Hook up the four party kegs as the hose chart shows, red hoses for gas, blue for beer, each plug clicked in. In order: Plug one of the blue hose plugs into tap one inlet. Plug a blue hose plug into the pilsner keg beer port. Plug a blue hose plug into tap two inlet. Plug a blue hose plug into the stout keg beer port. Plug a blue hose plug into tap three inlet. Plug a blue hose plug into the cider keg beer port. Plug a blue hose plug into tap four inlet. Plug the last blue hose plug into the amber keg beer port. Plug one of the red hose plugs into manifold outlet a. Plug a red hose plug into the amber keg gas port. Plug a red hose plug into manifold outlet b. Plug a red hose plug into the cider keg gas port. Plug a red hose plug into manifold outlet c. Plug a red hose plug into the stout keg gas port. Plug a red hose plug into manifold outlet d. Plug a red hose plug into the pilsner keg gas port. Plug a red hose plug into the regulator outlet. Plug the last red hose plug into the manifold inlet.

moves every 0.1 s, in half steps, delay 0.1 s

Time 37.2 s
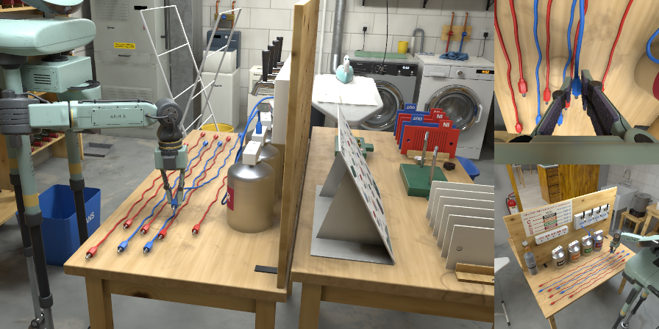C521 R457647556506600498600494501015e364586535

R491408531540470478500e469544496
R494406531539472477500e480540497
R495406532539472474500e490544496
R495406532537472473500e496540496
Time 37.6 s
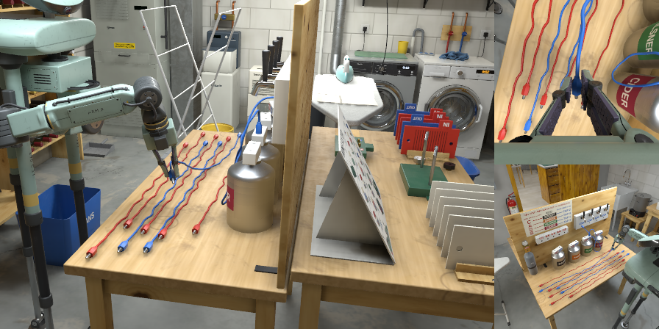C521 R453629563517595527596477518015e356594535

R495402532539472471500
R496404531538474470500
R499408531536476468500
R511414529533476465500e527546494
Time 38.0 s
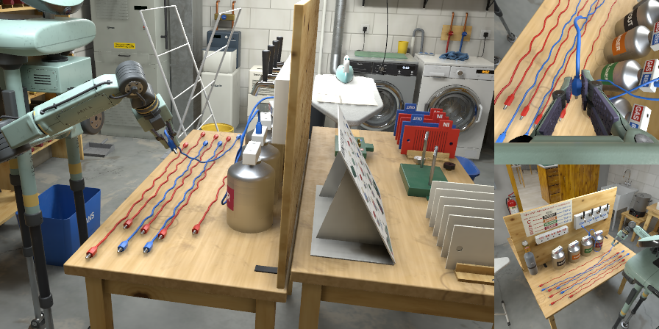C521 R452609569526580554585454527015e356602534

R528422523531476463500e543542493
R553440518528478460500e560544493
R575454515524478458500
R592466512518480455500
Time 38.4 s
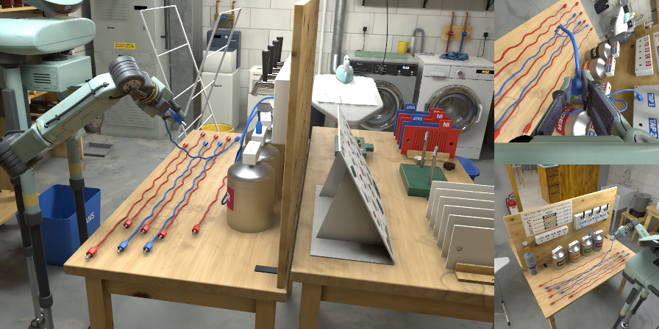C521 R457591575534555576562426526015e364611532

R603468510517480451500
R606474507515484452500e600536510
R606478504515488455500e594530515
R610482500514490459500e597520521
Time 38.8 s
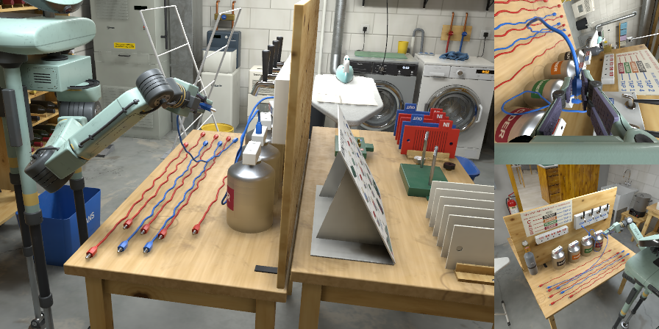C521 R477584577536534587531408523015e384619533

R612488496512494466500e597514526
R613498491509496475500e594500529
R608504489507498485500e584486530
R595504487504500490500
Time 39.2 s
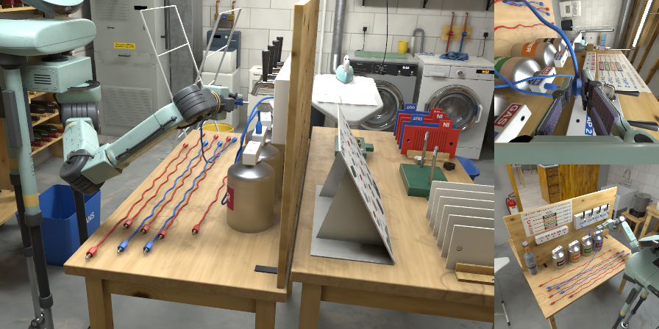C521 R496582577536518591508402517015e404622538

R575504489503502494500
R550504491
R528500495
R511498497500502500500
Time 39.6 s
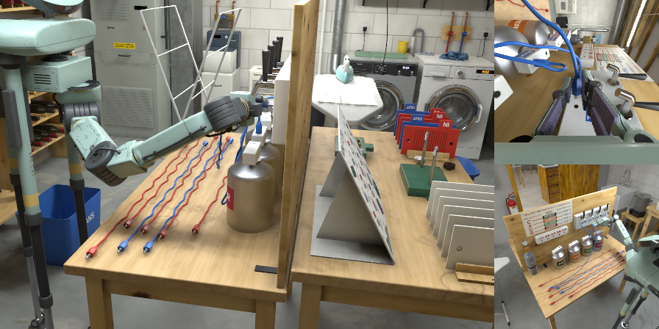C521 R514583574536513592501401513015e417618544

hold
hold
hold
hold
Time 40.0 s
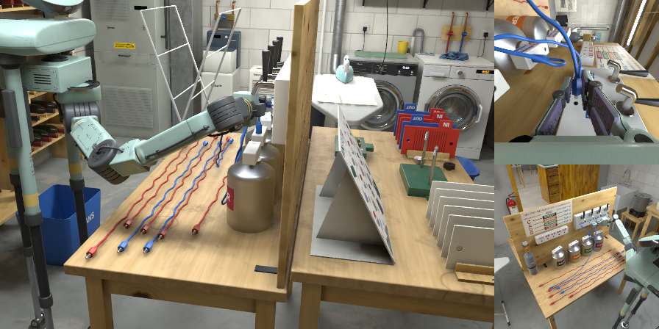C521 R516582574537513592501401513015e418617544

hold
hold
hold
hold
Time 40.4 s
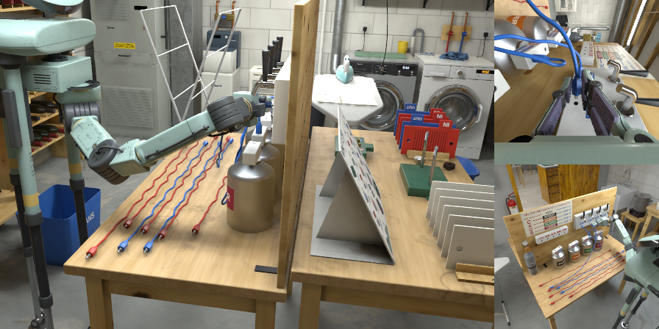C521 R516582574537513592501401513015e418617544

hold
hold
R510502499
R517502498500500497500
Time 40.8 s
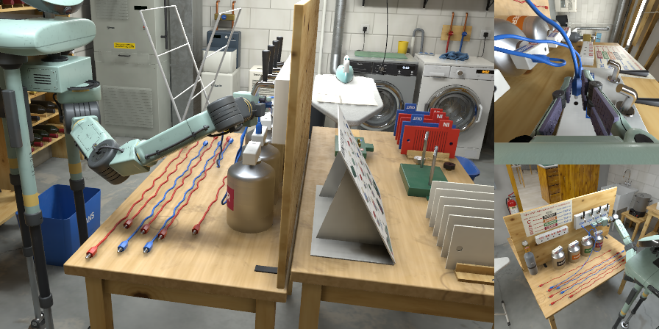C521 R516582574537513592501401513015e418617544

R520502498
R516500499
R513498499
R511500497
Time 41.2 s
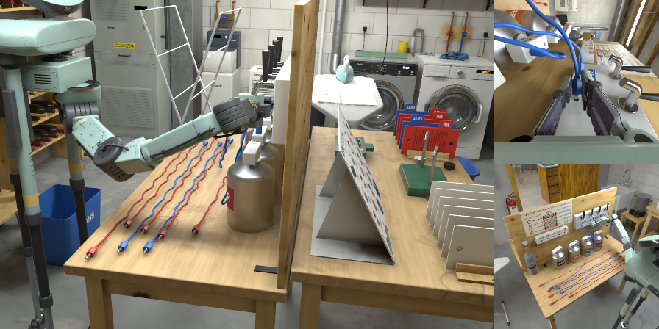C521 R520583573537512592500401513015e421616546

R510500499
R509500497
hold
hold
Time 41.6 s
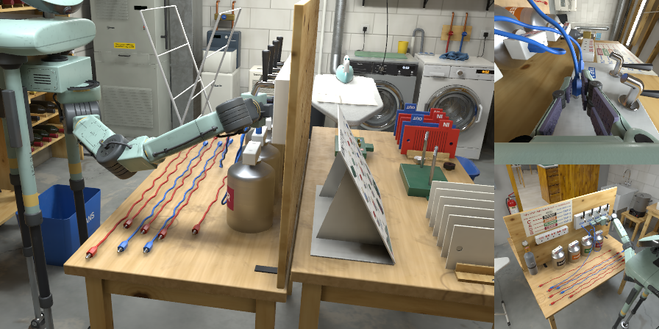C521 R521583573537512592500401513015e423614547

hold
hold
R507502499
R513502499
R516502499500502500500
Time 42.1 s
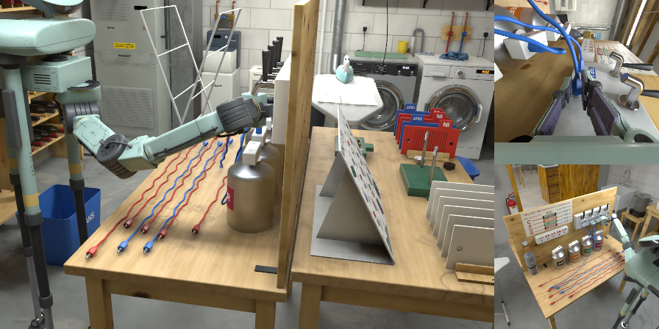C521 R521583573537512592500401513015e423614547

R516504499
R517504498500504503500
R520504498
R521506496500506500500
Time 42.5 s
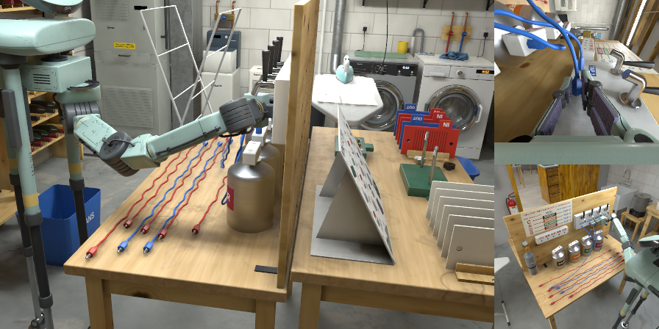C521 R523583573537512592500401513015e425613548

R523506495500506500500
R518506496
hold
hold
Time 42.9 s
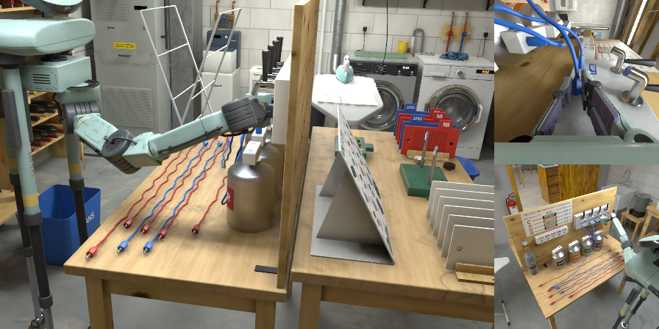C521 R524583572537513592500401514015e426612549

hold
R510504499500504500500
R503502500500502500512e489500494
R501502501
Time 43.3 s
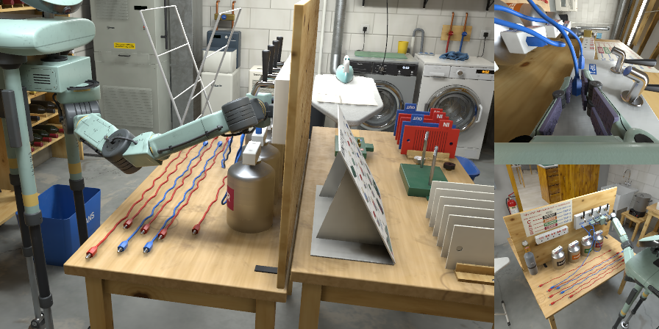C521 R524583572537513592500401514015e426612549

hold
hold
R499500499
R499500499
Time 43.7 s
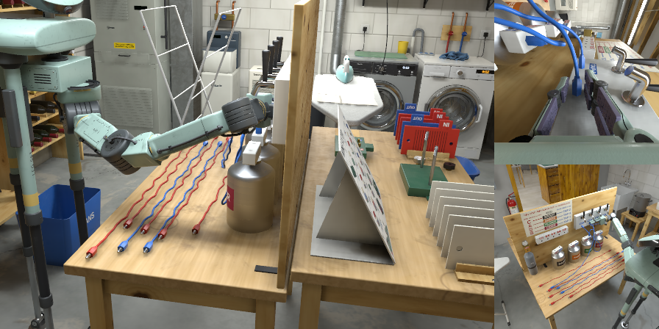C521 R524583573537513592500401514027e425611549

hold
hold
R493498493
R485498484
R467494474499500499500
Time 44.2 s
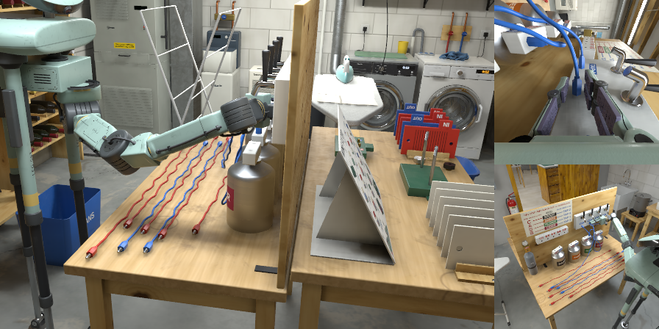C521 R523583572537513592500401514027e425612548

R447490468496498496500
R422486470492498491500
R400484479486496488500e426516460
R384480491482496487500e412520460
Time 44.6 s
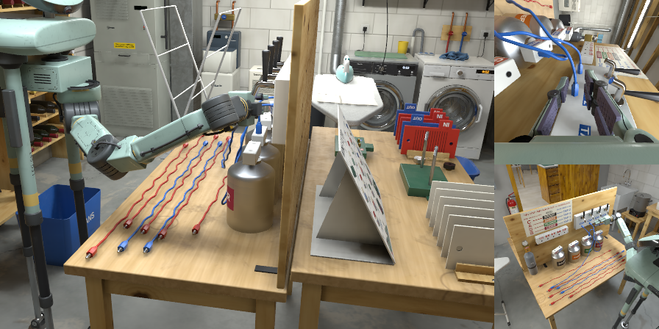C521 R511581566538515591496402518027e418614544

R381480508479494484500e415518465
R392484531478492482500e423518474
R411494554479492484500
R434502582479490484500
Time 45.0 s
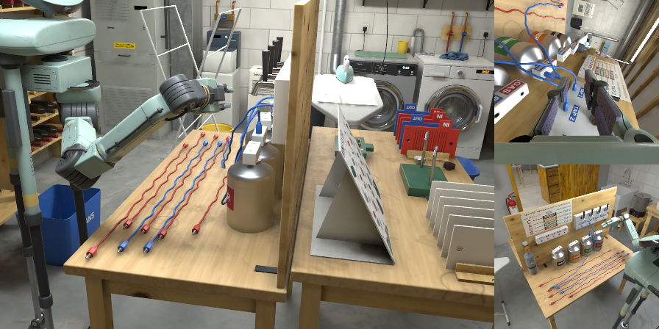C521 R490577568537523590486406530027e400618536

R452508606479490484500e477520497
R467512622481490485500e492514500
R473514631481490485500e501508501
R475516634481490485500e511502503
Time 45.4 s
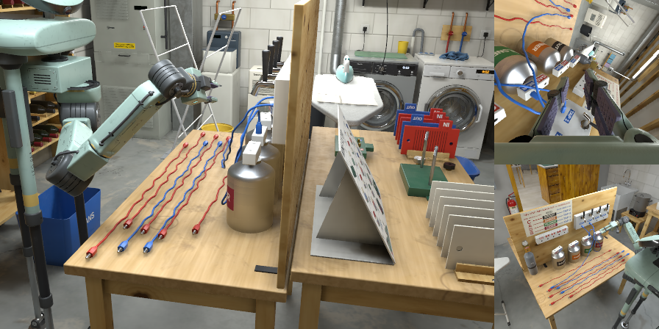C521 R479579591535533587473414544027e393622535

R477514632481490485500e517494503
R477514630483490485500e524486505
R477516635482490484500e530476505
R477516635481488485500e539466507
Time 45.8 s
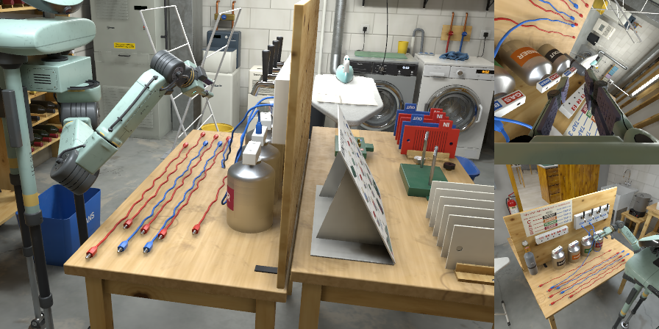C521 R474582617534541585461424553027e396621536

R475514634481488485500e545452510
R475514634482488487500e552444514
R477516632482488487500e559434521
R484522631481486485500e569428531
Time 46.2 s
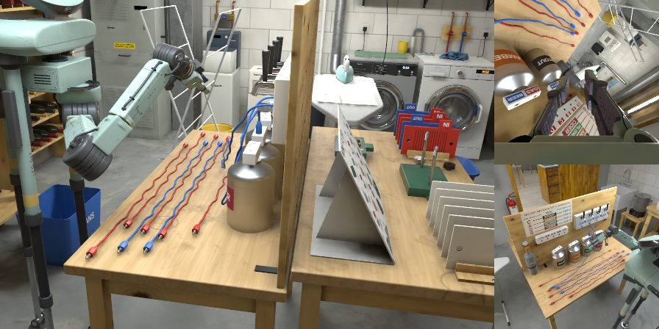C521 R469585644532550581450436559027e405612537

R491528627478484485500
R504540623473484487500
R517548619469482488500e592416573
R528556614466478488500e593420589
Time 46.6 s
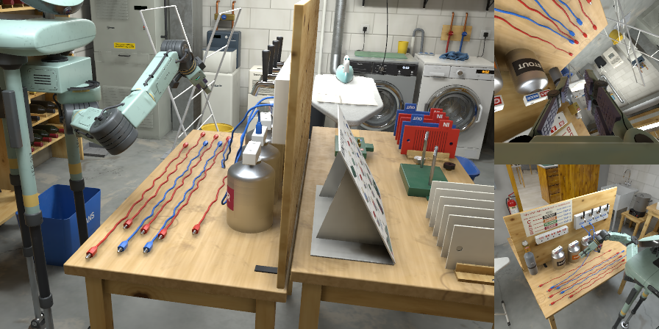C521 R468590666529559575439450562027e420597546

R535564613464476488500e595430603
R540568611464476488500e592444617
R538566610465476489500e585454627
R538564610466474491500e577464636
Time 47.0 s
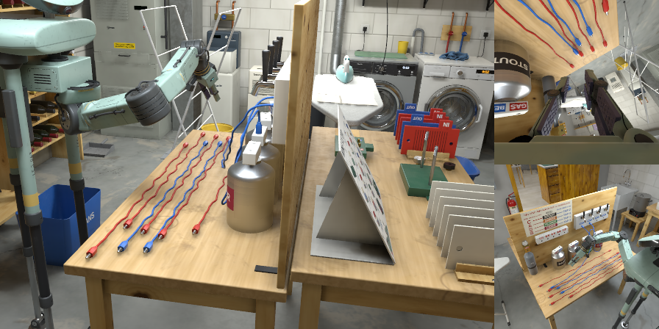C521 R474603689523574563426471561027e439583566

R538564610465472492500e569474645
R538568613465470492500e561488657
R538566610466470494500e550502660
R537566606466470496500e536510662
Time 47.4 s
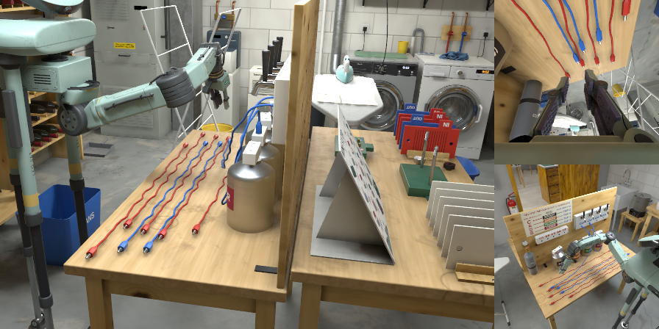C521 R483618714515588545412490547027e454578596

R534568600466470499500e524518668
R528566581467474501500e510524650
R521560560469478502500e498524629
R512546536474484502500
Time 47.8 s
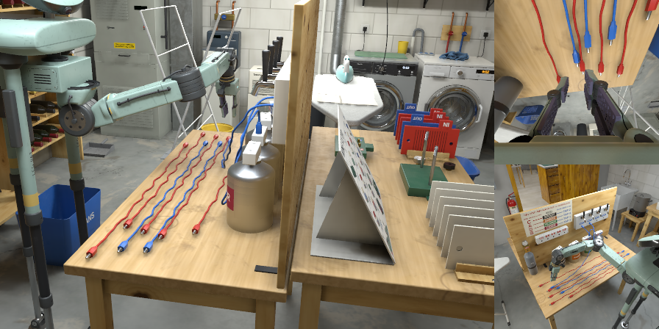C521 R489632732506597525405499530027e459582628

R507532519483490502500
R503518506490494501500
hold
hold
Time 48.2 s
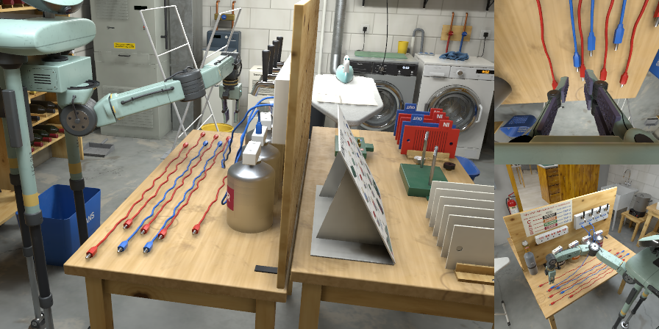C521 R490638736503599514403500523027e458585642

hold
R499518496497498500496
R497540491493494501500
R498570486489490503500e504526507
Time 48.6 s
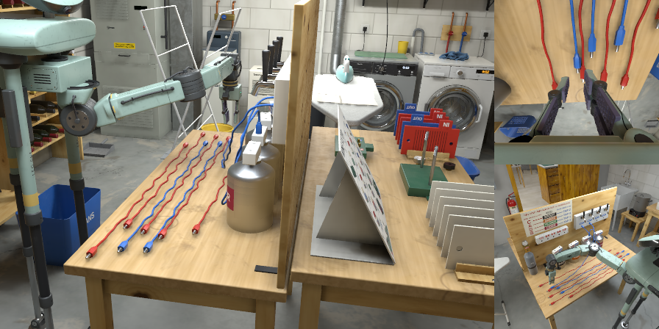C521 R490640735503599513402500522023e458585643

R496586484487488504500e504532507
R496580487490492501500
R497560494496496501500
R499538499
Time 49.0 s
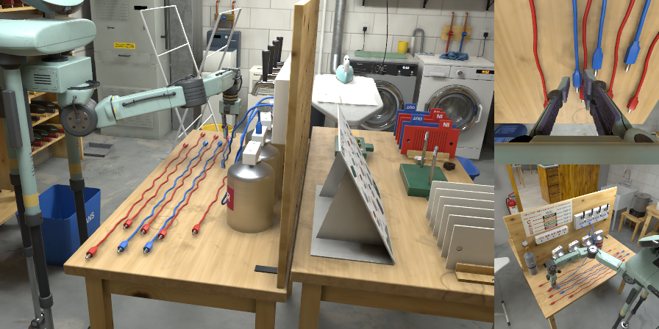C521 R489655733501600505401500516023e459592644

R501520499500500500500
R509508497
R517504495501500499500
R523506495504500499500
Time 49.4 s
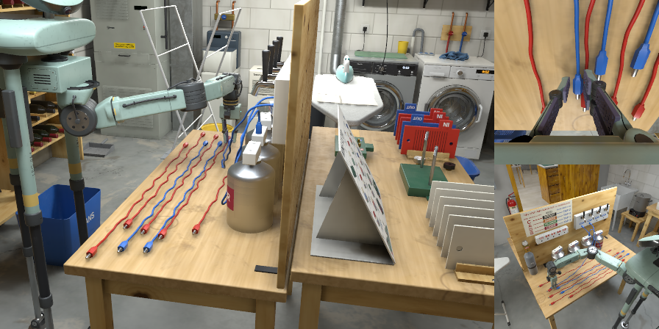C521 R490659732501600505401500516023e460595644

R521506493504500499500
R513510496507500499500
R503512497510500499500
R499510499
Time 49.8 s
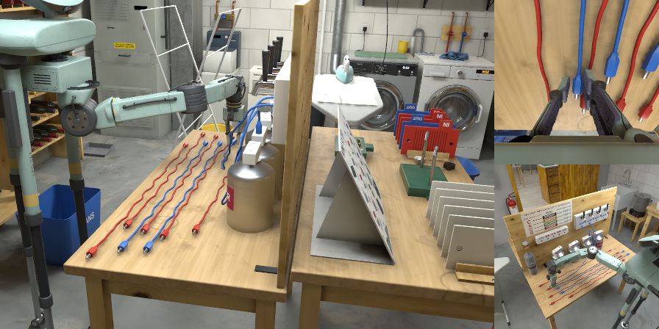C521 R494660731501600510401500515023e460596642

R500512500503500500477
hold
hold
hold
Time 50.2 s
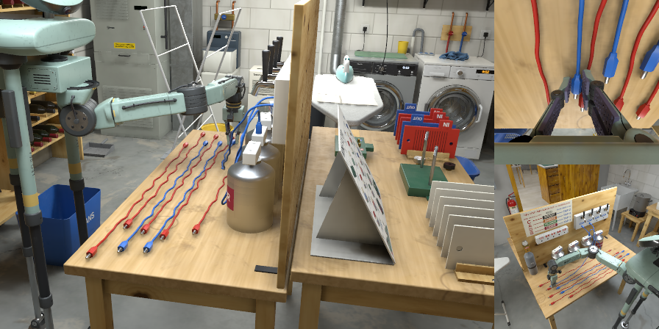C521 R493660731501599512401499515018e461597639

hold
hold
hold
hold
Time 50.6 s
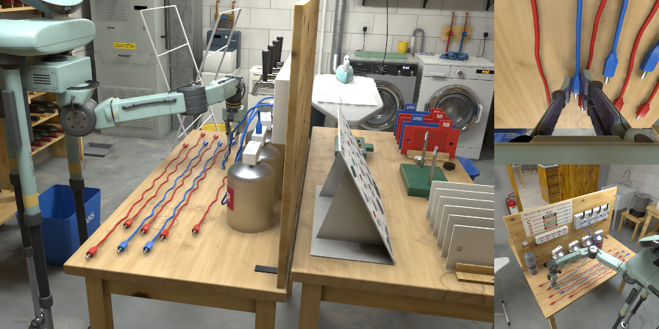C521 R493660731501599512401499515016e461597639

hold
hold
hold
R503514500499502499511
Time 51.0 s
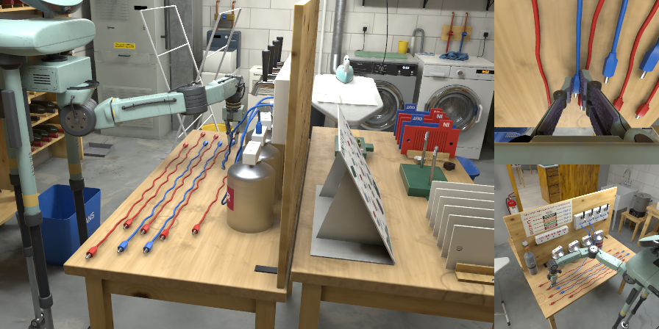C521 R493660731501599513401499515013e461597639

R503512500
R503502500
R500486503500500500508e498486507
R500464508e496478510
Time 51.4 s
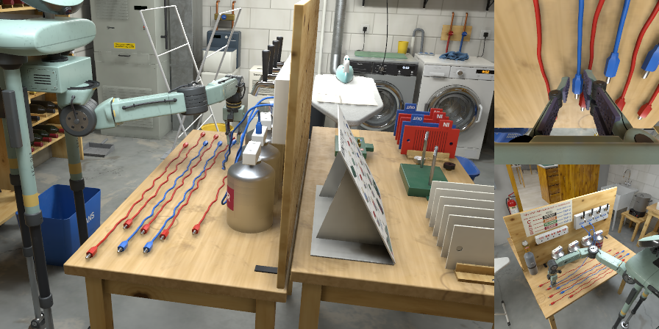C521 R494660731502599512401500516025e461596639

R501442513e493470515
R502432517e490470521
R502436517e490472524
R502452514e491480520
